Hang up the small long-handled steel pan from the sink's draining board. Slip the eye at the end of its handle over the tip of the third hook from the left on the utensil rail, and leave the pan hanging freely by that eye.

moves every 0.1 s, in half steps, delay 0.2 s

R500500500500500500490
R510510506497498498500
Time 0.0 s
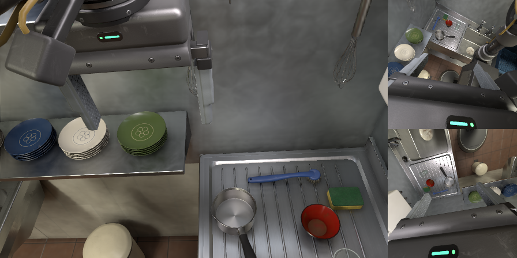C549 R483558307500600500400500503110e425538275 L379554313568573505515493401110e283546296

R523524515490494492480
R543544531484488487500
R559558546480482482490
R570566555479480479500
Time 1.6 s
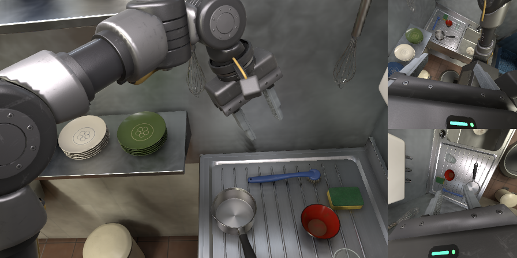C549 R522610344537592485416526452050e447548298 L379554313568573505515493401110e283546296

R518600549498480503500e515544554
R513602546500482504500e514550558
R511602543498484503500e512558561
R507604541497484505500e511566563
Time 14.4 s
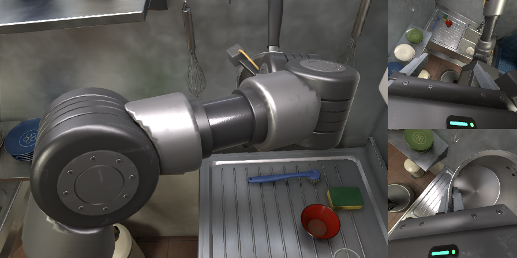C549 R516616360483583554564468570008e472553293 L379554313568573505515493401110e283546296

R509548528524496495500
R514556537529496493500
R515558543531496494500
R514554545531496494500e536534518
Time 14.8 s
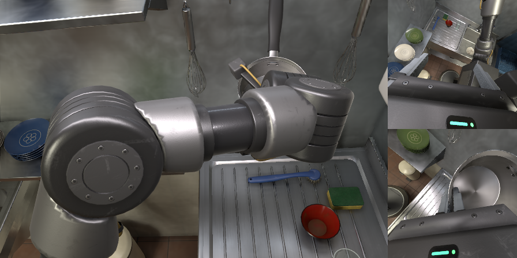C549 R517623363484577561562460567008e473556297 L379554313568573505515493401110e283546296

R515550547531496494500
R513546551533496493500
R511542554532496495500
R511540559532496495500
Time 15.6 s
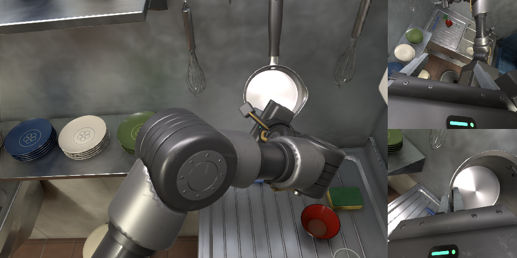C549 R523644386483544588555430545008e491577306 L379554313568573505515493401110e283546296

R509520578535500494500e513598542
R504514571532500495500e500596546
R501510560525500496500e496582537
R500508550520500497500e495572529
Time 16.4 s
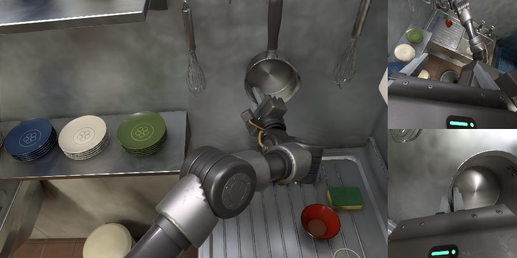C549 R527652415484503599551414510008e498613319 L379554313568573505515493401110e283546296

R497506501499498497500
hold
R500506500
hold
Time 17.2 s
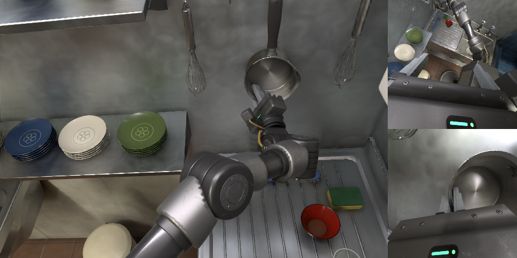C549 R527652417484499599550414508008e497617321 L379554313568573505515493401110e283546296

hold
hold
R497498496
R497496477e494486503
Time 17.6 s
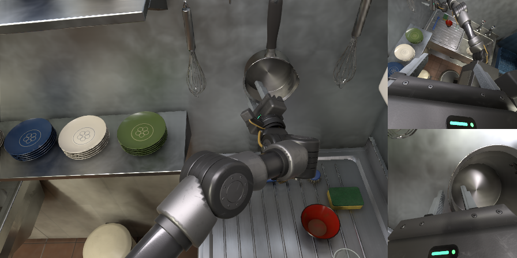C549 R527653417483500599550414509040e497617321 L379554313568573505515493401110e283546296

R498492451e487476507
R504486420e505458482
R503480401498500499500e546436438
R500478388500500500500e569424401
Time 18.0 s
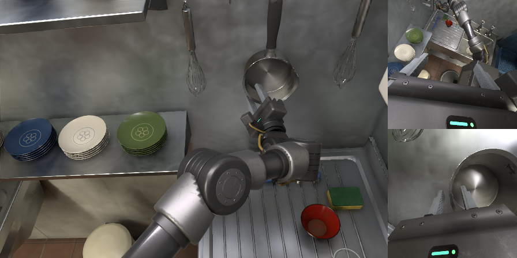C549 R527653412484500599550414509040e496614322 L379554313568573505515493401110e283546296

R494476387e569436392
R494480400e554452404
R493486425500496500500e537468425
R495494460e520484456
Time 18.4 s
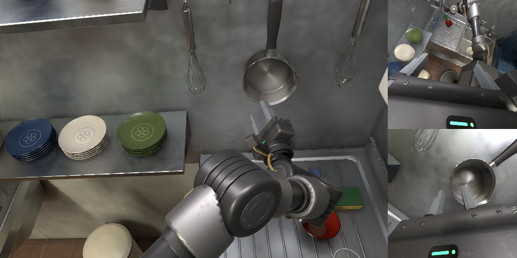C549 R527649390485500599550414508040e507600305 L379554313568573505515493401110e283546296

R495498488
hold
hold
hold
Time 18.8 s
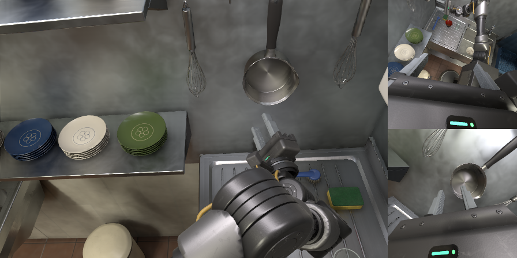C549 R526647380484500599550414508040e512596295 L379554313568573505515493401110e283546296

hold
R500500496
hold
R501500498
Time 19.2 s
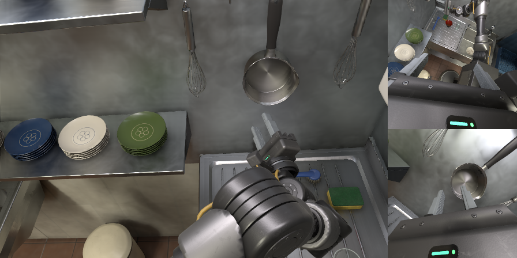C549 R526647380484500599550414509040e512596295 L379554313568573505515493401110e283546296

hold
hold
hold
hold
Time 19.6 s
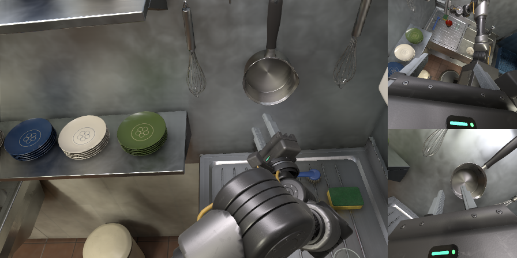C549 R526647380484500599550414509040e512596295 L379554313568573505515493401110e283546296

hold
hold
hold
hold
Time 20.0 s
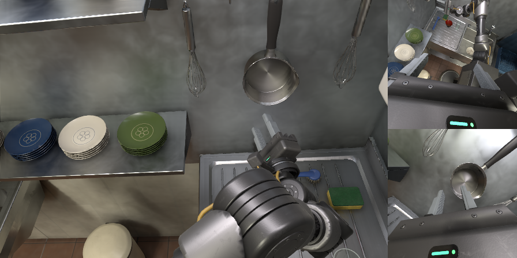C549 R526647380484500599550414509040e512596295 L379554313568573505515493401110e283546296

hold
hold
hold
hold
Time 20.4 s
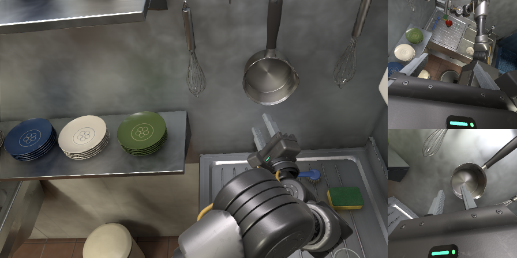C549 R526647380484500599550414509040e512596295 L379554313568573505515493401110e283546296

done
